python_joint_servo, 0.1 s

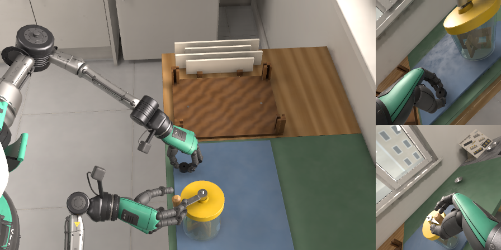R joints 42 3 -70 115 -41 -95 142, 480 117 191, 77 57 -29, 59 -81 -2, 35, tips 15 22 124, 24 71 125, 6 72 125, -10 40 66, -21 39 60. L joints 111 81 -120 113 64 -37 32, 513 325 40, 0 -1 -100, -98 22 0, 23, tips 15 -26 124, 24 -65 125, 7 -64 126, -10 -40 62, -21 -40 56. Torso joints 193. Base. Camera 469 -512 1146, 4 67 -74, 100 -7 -1
right.servo_j([0.735, 0.054, -1.230, 2.003, -0.724, -1.652, 2.484])
right.gripper.move(0.035)
right.move_thumb(0.015, 0.022, 0.124)
right.move_index(0.024, 0.071, 0.125)
right.move_middle(0.006, 0.072, 0.125)
right.move_ring(-0.010, 0.040, 0.066)
right.move_little(-0.021, 0.039, 0.060)
left.servo_j([1.933, 1.412, -2.091, 1.966, 1.120, -0.643, 0.558])
left.gripper.move(0.023)
left.move_thumb(0.015, -0.026, 0.124)
left.move_index(0.024, -0.065, 0.125)
left.move_middle(0.007, -0.064, 0.126)
left.move_ring(-0.010, -0.040, 0.062)
left.move_little(-0.021, -0.040, 0.056)
torso.move(0.193)
base.move(0.000, 0.000, 0.000)

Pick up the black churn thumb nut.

right.servo_j([0.735, 0.055, -1.229, 2.003, -0.723, -1.651, 2.484])
right.move_index(0.024, 0.072, 0.125)
left.servo_j([1.953, 1.417, -2.041, 2.066, 0.976, -0.811, 0.857])
left.gripper.move(0.008)
left.move_thumb(0.016, -0.035, 0.123)
left.move_index(0.023, -0.061, 0.125)
left.move_middle(0.006, -0.058, 0.124)
left.move_ring(-0.010, -0.040, 0.059)
left.move_little(-0.021, -0.040, 0.055)
